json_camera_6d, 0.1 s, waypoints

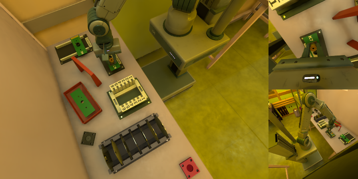R -112 -143 636, 4 37 93, -97 22 -5, 22. Base. Camera 1440, -4 -37 -93
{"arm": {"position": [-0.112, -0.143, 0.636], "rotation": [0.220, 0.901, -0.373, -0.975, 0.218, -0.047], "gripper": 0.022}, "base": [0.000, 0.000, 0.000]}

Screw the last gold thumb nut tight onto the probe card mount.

{"arm": {"position": [-0.113, -0.145, 0.635], "rotation": [-0.066, 0.927, -0.368, -0.997, -0.048, 0.059], "gripper": 0.000}, "base": [0.000, 0.000, 0.000]}
